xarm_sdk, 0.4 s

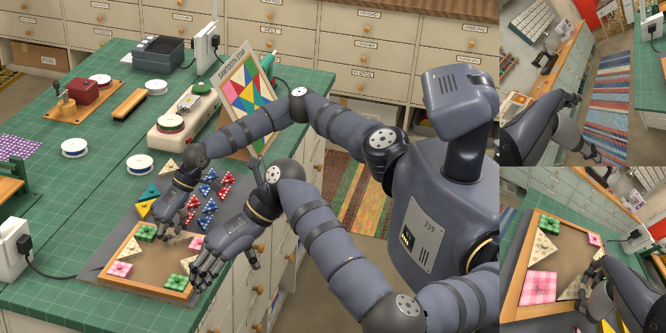R 523 -478 886, -2 -2 -100, 93 37 -3, 4, tips 17 33 106, 19 59 109, 7 45 63, -10 42 56, -22 42 51. L 536 -7 1171, 0 0 -100, -100 0 0, 96, tips 15 12 123, 21 -106 124, 4 -106 125, -13 -107 122, -28 -104 102. Camera 851 926 2064, -30 -78 -56, -94 35 1
right.set_servo_cartesian([522.8, -477.5, 886.4, -178.3, 0.5, 111.7])
right.set_gripper_position(31)
right.move_thumb(17.2, 33.1, 106.4)
right.move_index(19.1, 58.5, 108.6)
right.move_middle(6.7, 44.7, 62.5)
right.move_ring(-10.0, 42.4, 56.0)
right.move_little(-21.9, 41.8, 51.1)
left.set_servo_cartesian([536.4, -6.9, 1171.0, 180.0, 0.0, -90.0])
left.set_gripper_position(850)
left.move_thumb(15.1, 12.0, 123.1)
left.move_index(21.1, -105.7, 124.2)
left.move_middle(4.0, -106.2, 125.3)
left.move_ring(-12.5, -106.9, 121.6)
left.move_little(-28.1, -104.4, 102.2)

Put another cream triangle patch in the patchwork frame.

right.set_servo_cartesian([523.1, -478.0, 886.3, -178.3, 0.5, 111.7])
right.set_gripper_position(95)
right.move_thumb(17.4, 29.7, 106.4)
right.move_index(19.1, 64.6, 108.3)
right.move_middle(6.7, 43.7, 65.5)
right.move_ring(-10.0, 41.4, 58.0)
right.move_little(-21.9, 40.8, 52.1)
left.set_servo_cartesian([536.5, -6.9, 1171.0, 180.0, 0.0, -89.9])
